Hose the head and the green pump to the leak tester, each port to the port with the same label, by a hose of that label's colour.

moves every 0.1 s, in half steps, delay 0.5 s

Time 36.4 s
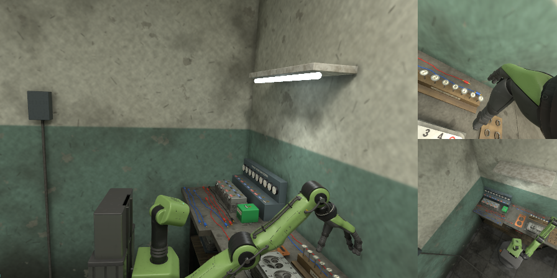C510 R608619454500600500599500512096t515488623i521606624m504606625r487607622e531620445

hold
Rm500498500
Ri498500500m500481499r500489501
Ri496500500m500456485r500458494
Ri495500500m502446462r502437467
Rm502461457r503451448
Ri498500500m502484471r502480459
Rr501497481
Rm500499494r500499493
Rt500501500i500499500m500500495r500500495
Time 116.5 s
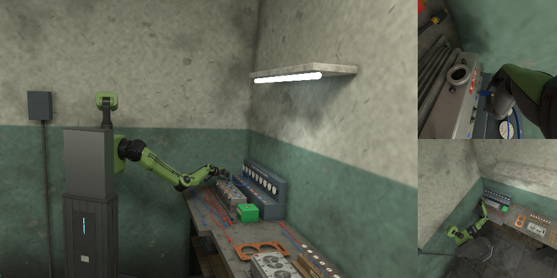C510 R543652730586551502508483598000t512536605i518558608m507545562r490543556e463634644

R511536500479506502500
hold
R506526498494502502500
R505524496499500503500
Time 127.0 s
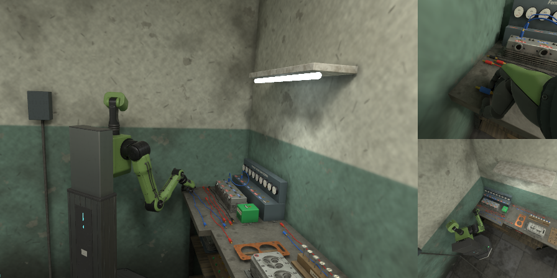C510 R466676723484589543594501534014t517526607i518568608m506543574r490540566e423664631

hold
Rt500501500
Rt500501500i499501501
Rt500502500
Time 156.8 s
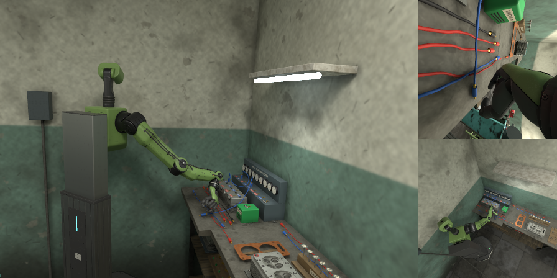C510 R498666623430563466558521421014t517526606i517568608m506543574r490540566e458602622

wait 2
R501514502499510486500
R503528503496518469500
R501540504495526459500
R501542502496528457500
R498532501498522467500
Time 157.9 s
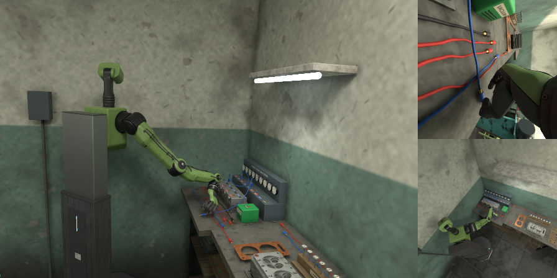C510 R499674624443578474548506412014t517526606i517568608m506543574r490540566e456604622

R498500501500500500500
hold
hold
R500500500501498502500
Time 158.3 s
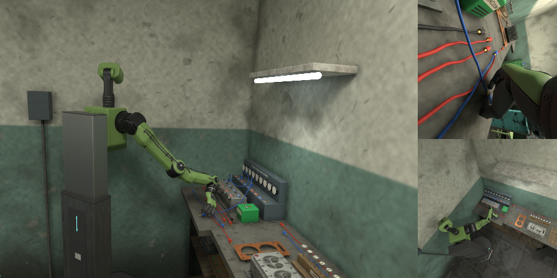C510 R499677624450583477542500409014t517526606i517568608m506543574r490540566e455605621

R500498500501496504500t500503500i500495500
Rt500504500
Ri501495500
Rt500503500i501495500
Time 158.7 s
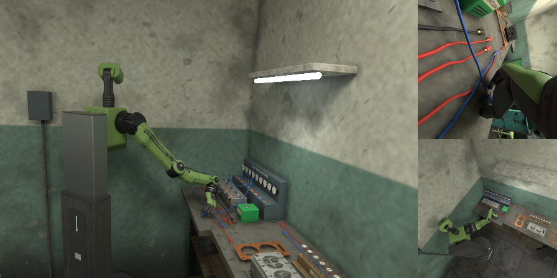C510 R499677624450583477542500409014t517526606i517568608m506543574r490540566e455606621

Ri501495500
Rt500502500i500495500
Rt500503500i500495500
Rt501503498i501496497
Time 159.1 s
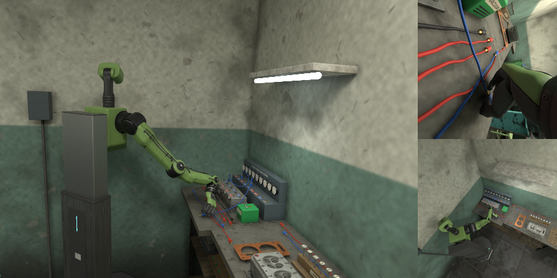C510 R499677624449583476544501410008t517530606i518563608m506543574r490540566e455606621

Rt502513493i503487492m500500497r500501498
Rt503522486i505480484r500500497
Rt503524484i505478483m500500497r500500497
Rt503526483i506476483m500500497r500500497
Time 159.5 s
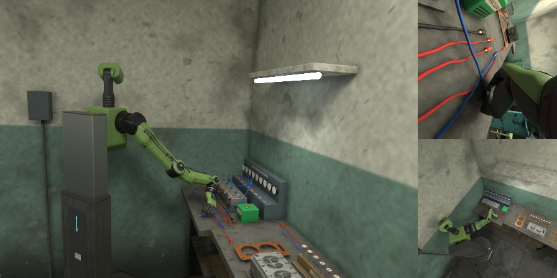C510 R499677624449583476544501410003t517532607i518558609m506543574r490540566e455606621

Rm500500497r500500497
Rt502526482m500500497r500500497
Ri506476481m500500497r500501497
hold
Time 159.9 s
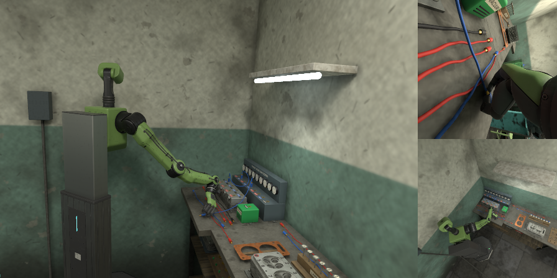C510 R499677624449583476544501410002t519533607i519557608m506543571r490540563e455606621

Rm500500497r500501497
hold
R500494500500496506500
R500486500501490514500m500501498r500501499
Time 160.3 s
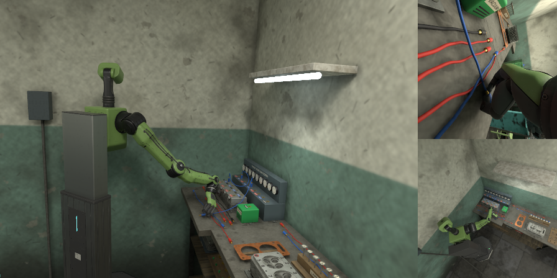C510 R499676624449583476544501410002t519533607i518557608m507543567r490541559e455605621

R504478505504482522500
R507472512507478523500
R518460540514470520500
R529452573524462512500
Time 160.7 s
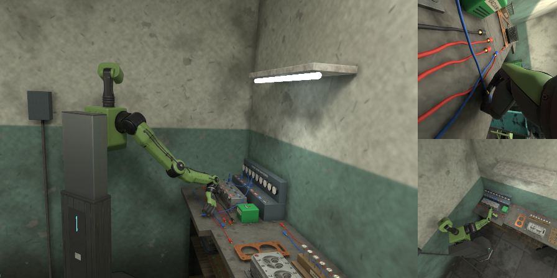C510 R499676624448582476545502411002t519533607i518557608m507543564r490542557e455605621

R535448598529460502500
R531450606530464490500
R526450610531470481500
R521450608534474476500
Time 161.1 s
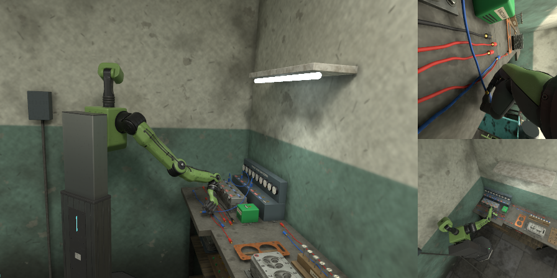C510 R500670627440575472557514419002t519533607i518557608m507544563r490543556e457604622

R515446608533480474500t501526480m500501500r500501500
R508442607535482473500
R503438604535484475500
R495434601535486475500
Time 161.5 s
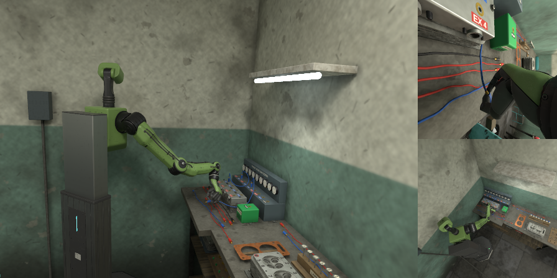C510 R507660648452584474577526441002t520533607i518557608m507544563r490543556e457603625

R490428599536490477500
R486426594538490476500
R481422589537492479500
R480418585535492484500
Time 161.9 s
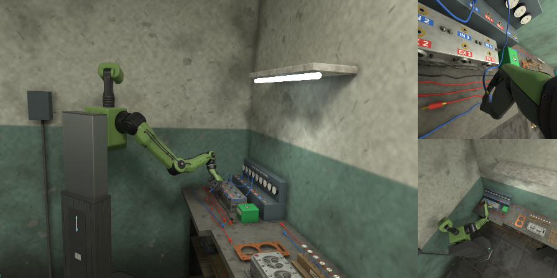C510 R510649670471595490588522458002t520534607i518557608m507545563r490543556e455604628

R479418588530490490500
R480424590524488495500
R482438574518488497500
R486456551516492496500t500525480
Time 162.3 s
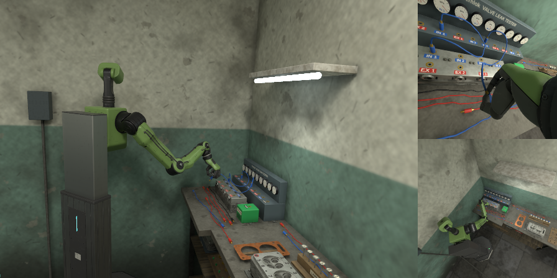C510 R508634690487598513594517470002t520534607i518557608m507545563r490543556e453606631

R491476525511496496500
hold
hold
hold
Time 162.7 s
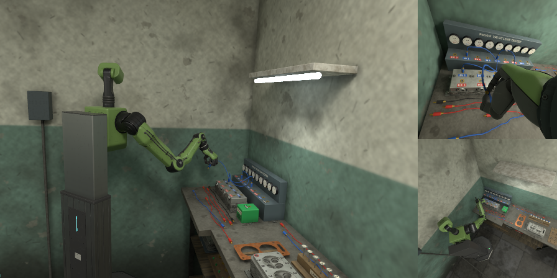C510 R505618707490595530597516480002t520534607i518557608m507545563r490543556e452603640

hold
hold
hold
R497500499
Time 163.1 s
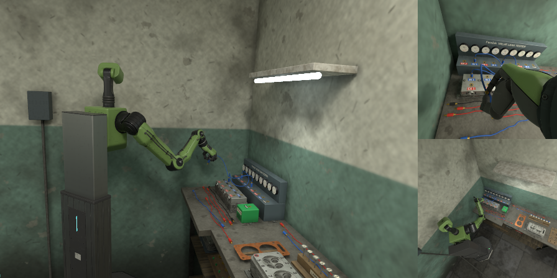C510 R504615710492593535597515483002t520534607i518557609m507545563r490543556e451603642

hold
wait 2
R500502500
R500510500e500510500
R500522500e500522500
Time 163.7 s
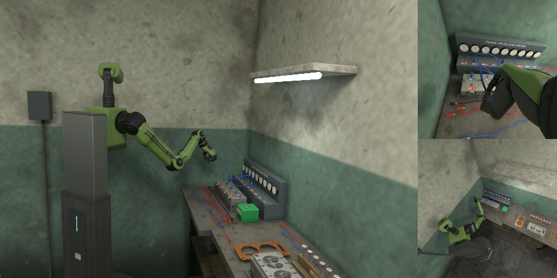C510 R503615710492593534597515483002t520534607i518557609m507545563r490543556e451603642

R500534500e500536500
R500546500t499525480e499544498
R500556500e499550496
R500554500e499550496
R500546500e499546498
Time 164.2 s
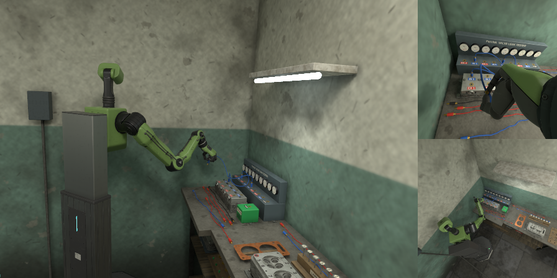C510 R503617710492593534597515483002t520534607i518557609m507545563r490543556e451605641

R500542500e500544500
R500542500t506521485i506475480e500544500
R500544500e500544500
R500542500t510520488i505478484e500544500
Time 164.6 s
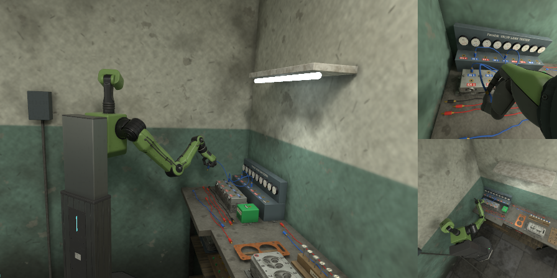C510 R503628710491594534597515483001t516535607i518557609m507545563r490543556e450615641

R500542500t510517491i503482488m500500499r500500499e500544500
R498544501t510513494i503486492e500544500
R498544501t509511495i502487493e500544500
R498542501e500544500
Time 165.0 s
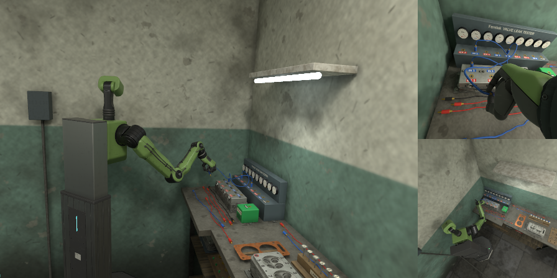C510 R504637710492593534597515483000t509538604i519554607m507545563r490543556e450624641

R500542500i503486491e500544500
R500540500e501542502
R500532500e503540503
R500518500e503526503
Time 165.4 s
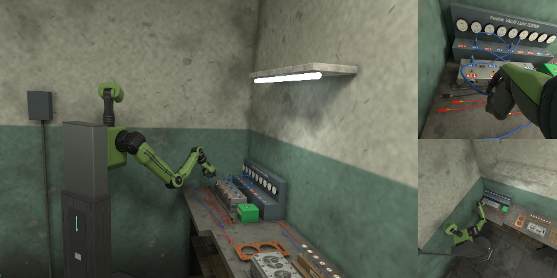C510 R503646710491593534597515483000t511536605i519555609m507545562r490543555e450633641

hold
hold
hold
hold
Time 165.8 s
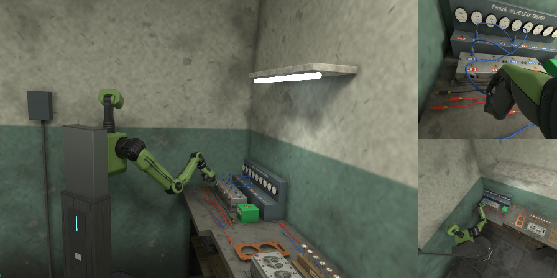C510 R503654710492593534597515483000t513535606i519555609m507545562r490543555e451642641

hold
R518482502506502493500
R539462500513504484500
R565446500523508476500
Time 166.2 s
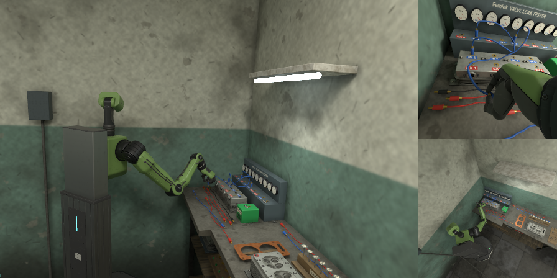C510 R503655710492593534597515483000t513535606i519555609m507545562r490543555e451643641

R581444498529512471500
R594458497535516473500
R597482496539518478500t506516492i503484489m500500501r500500501
R595500497543518483500t506519490i504481487
R593506496547516483500t507521487i505479484
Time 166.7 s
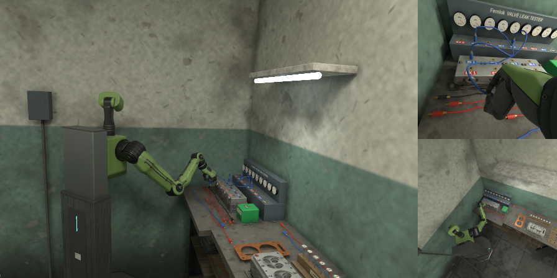C510 R509650711499592540598509482000t513535606i519555609m507545562r490543555e454641639

R590504494550512485500t508523485i505478482
R583506493546506486500t508523485i505480483
R557520492532502489500t507523485i505480483
R528534493517498495500t507523484
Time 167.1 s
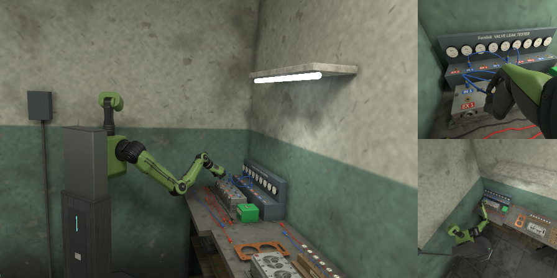C510 R529643711519578560596498471000t513535606i519555609m507545562r490543556e459639632

R509528494t508524482i506479480
Rt508525481i506478479
hold
Rt508525481i506478478
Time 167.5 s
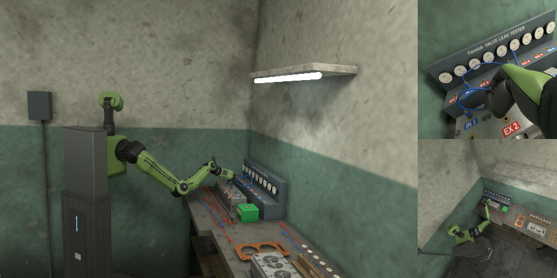C510 R546643712531553579593499464000t514540605i520549607m507545563r490543556e461638628

hold
hold
hold
R500490500
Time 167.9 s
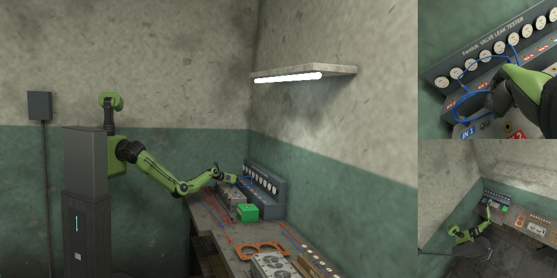C510 R548647711531548582594500465000t514542606i520548608m507545563r490543556e461638626

R498478501499502498500
R492460497497502497500
R481454490490502497500
R456478475476500499500
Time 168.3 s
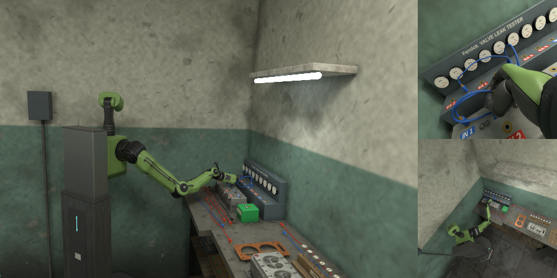C510 R548647711531549582594500465000t514542606i520549608m507545563r490543556e461638626

R427514458465498503500
R412534447462498507500
R412536440462500508500
R412534436466504511500
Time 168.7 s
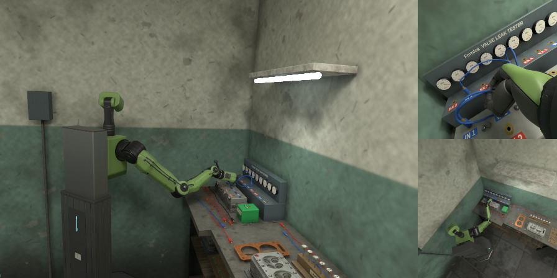C510 R548642710532550581593498464000t514542606i520549608m507545563r490543556e462637625

R416532430467508515500
R427540425468512517500
R441552422467516520500
R461568423465516520500
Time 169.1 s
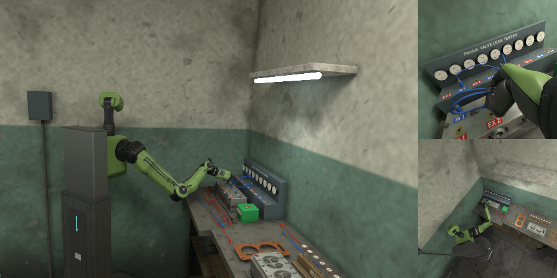C510 R533644701530567567594492466000t514542606i520549608m507545563r490543556e460642615

R477576430466516522500
R489568446472512517500t508524482i506478479
R497546465481508512500t507520486i505481483m500500499r500500499
R500524483t506516489i504484487
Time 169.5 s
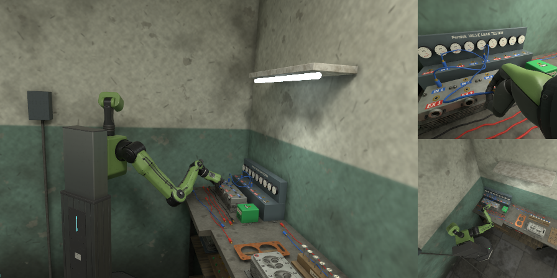C510 R517652685527583548592493461000t514542606i520549608m507545563r490543556e457644606

Rt506513492i503488490
hold
hold
R500500500m500500501
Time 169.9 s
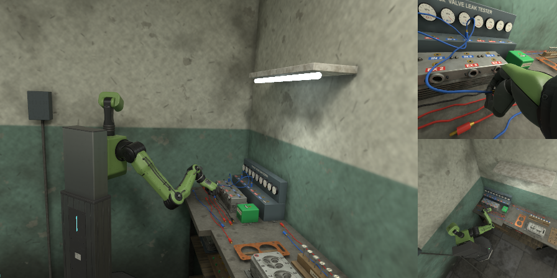C510 R513666671519594528589496454000t514542606i520549608m507545563r490543556e455645604

R500498500
R500492500e501494502
R500482500e501482502
R500468500e500468500
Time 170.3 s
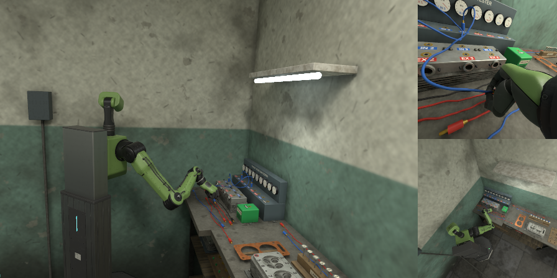C510 R513668670517595525588496453000t514542606i519549608m507545562r490543555e455646604

R498456501e501458502
R498446501e503454503
R500450500t506514491i503487489r500500501e501454502
R500452500t506515490i504485488e501454502
R499456498t506517489i504484487e500456500
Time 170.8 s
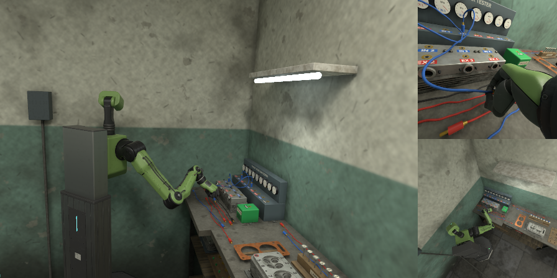C510 R513665670518595525588496453000t514542606i519549608m507545563r490543555e455642604

R499456498t506518488i504484486e500456500
R500456500t507520486i505482483e500456500
R500456500t507521485i505481482e501456502
R500456500t507522484i505480481e501456502
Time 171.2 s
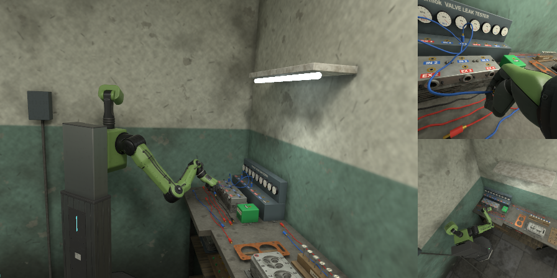C510 R513654670518595525588496453000t514542606i520549608m507545563r490543556e455633604

R500458500t508523483i506479480e500456500
R500456500t508525480i506477477e500456500
R500454500e501456502
R500454500e501456502
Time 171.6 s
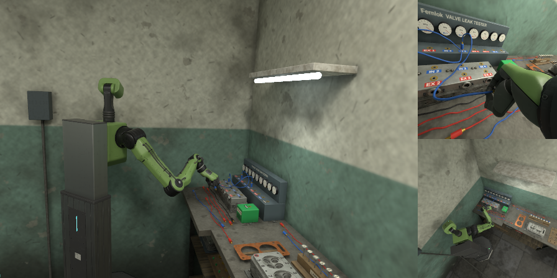C510 R513645670518595525588496453000t514542606i519549608m507545563r490543556e455624604

R500456500e500456500
R499464498e497458499
R497476499e495466498
R498488501e497480497
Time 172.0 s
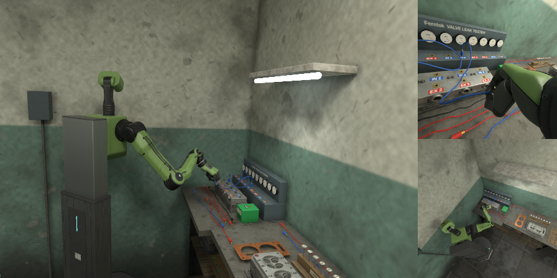C510 R513636670518595525588496453000t514542606i520549608m507545563r490543556e455615604

hold
hold
hold
hold
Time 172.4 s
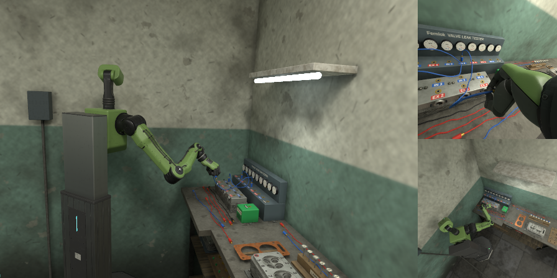C510 R513629670518595525588496453000t514542606i520549608m507545563r490543556e455606603

hold
hold
hold
R500500500
hold
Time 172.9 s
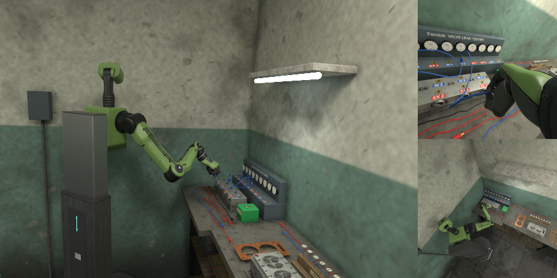C510 R513628670518595525588496453000t514542606i520549608m507545563r490543556e455606603

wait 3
R499516481491500504500
R499538460483500505500
R503570443479496506500
R506590433479494506500
R505594425474494510500
R501586416470498512500
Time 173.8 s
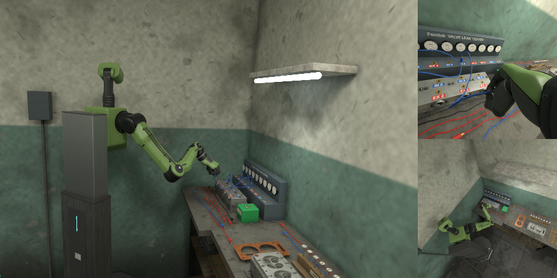C510 R513629669517596523588496453000t514542606i520549608m507545563r490543556e455606603

R497570405465502514500
R490554392461506515500
R486544387456512520500t508524482i506478479
R483542386457514521500
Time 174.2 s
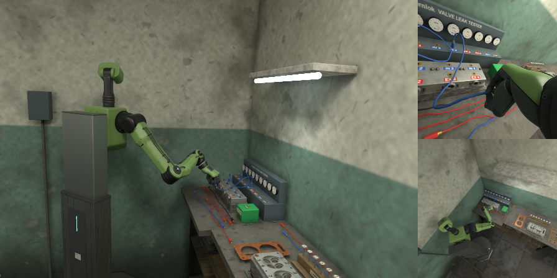C510 R513646655511599508590493457000t514542606i520549608m507545563r490543556e452606595

R481550393460518524500t508525480i506477477
R479558403465520527500
R481556436479516523500t508523483i506479480
R487546468491510514500t507520486i505481483m500500499r500500499
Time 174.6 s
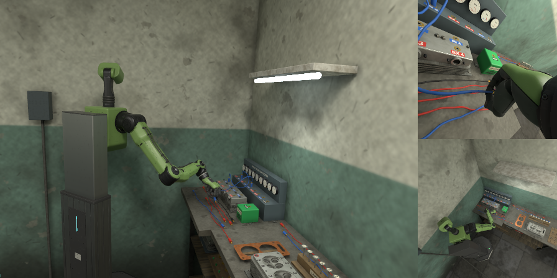C510 R511659633500598481589492455000t514542606i520549608m507545563r490543556e451606589

R494528491498504507500t506516490i504485488m500500498r500501498
R499512498t506513492i503487490m500500499
Rr499500500
Rm500500501r500499501
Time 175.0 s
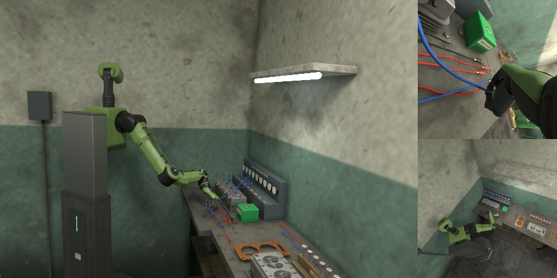C510 R506669613480589460584495446000t514542606i520549608m507545563r490543556e449607590

hold
hold
hold
hold
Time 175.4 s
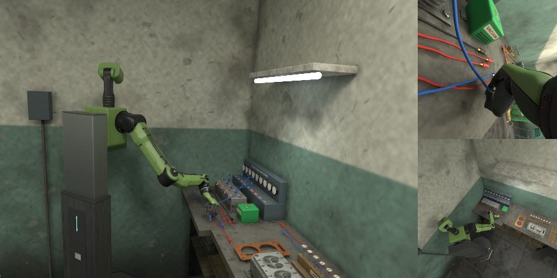C510 R506673612476588460583498445000t514542606i519549608m507545561r490544555e449608592

R498498501
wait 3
Rt505510496i502490494m500500501r500500501
Rt503496508i498507509m500500504r500498505
Rt501472517i496529516m500498509r500497507
Rt500466516i496537514m499498510r500499505
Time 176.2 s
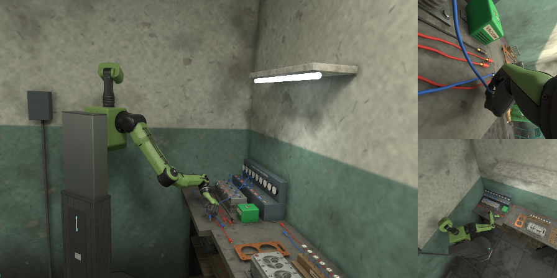C510 R506673612476589460583498445000t514542606i520549608m507545562r490543555e449608592

Rt501471508i498531506r500499506
Rt500484502m500500504
Ri500506500
hold
hold
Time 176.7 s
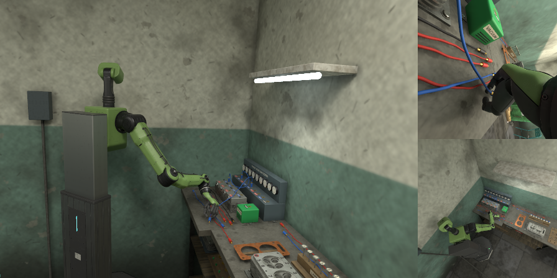C510 R506673612476589460583498445025t515519623i516575624m506543571r490541562e449608592

hold
R500494500
R500486500497500499500
R500478500
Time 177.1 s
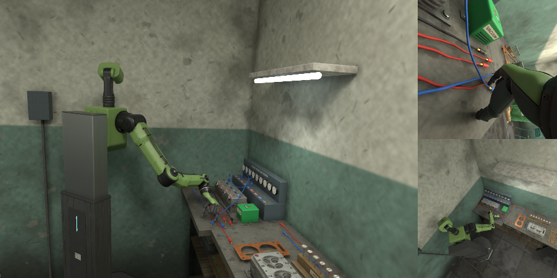C510 R506673612476589460583498445049t515503625i515591625m506543575r490540566e449608592

R500476500497500499500
R500480500497500499500
R500488500
R500492500
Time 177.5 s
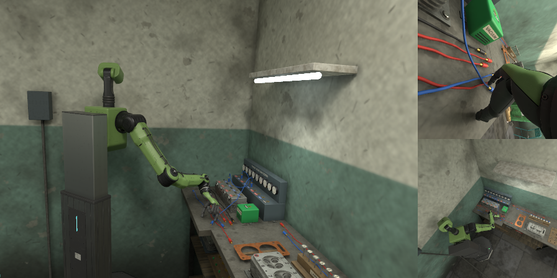C510 R506672612476588460583497445049t515503625i515591625m506543575r490540566e449608591

hold
hold
hold
R505474507502488493500t501504496i500492490
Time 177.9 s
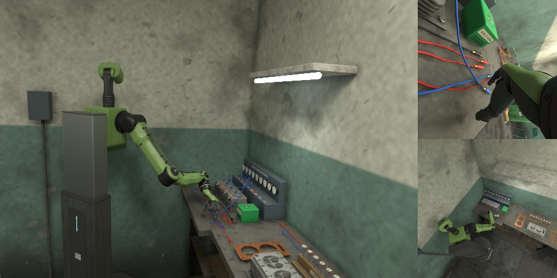C510 R506668612477588458583495445049t515503625i515591625m506543575r490540566e450607590

R511450517504474488500t502510489i501487482
R519454548512456491500t501512483i501490484
R521470580516444498500t500509486i501491492
R514456600511448506500t500510493i501490499
